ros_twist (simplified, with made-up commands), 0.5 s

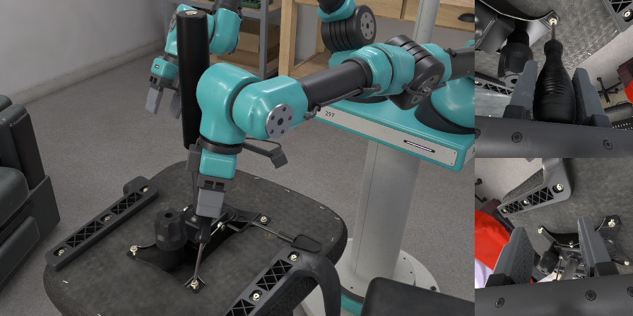R 713 -260 973, 48 -1 -88, -86 21 -47, 49. L 880 54 965, 24 -4 -97, 72 68 15, 34. Camera 1319 519 1450, -63 -57 -53, -67 74 0

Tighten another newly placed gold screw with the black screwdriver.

right_twist: {linear: {x: 0.000, y: 0.000, z: 0.000}, angular: {x: 0.00, y: 0.00, z: 0.00}}
right_gripper: {position: 0.049}
left_twist: {linear: {x: -0.002, y: -0.001, z: 0.000}, angular: {x: 0.48, y: -0.08, z: -1.95}}
left_gripper: {position: 0.000}
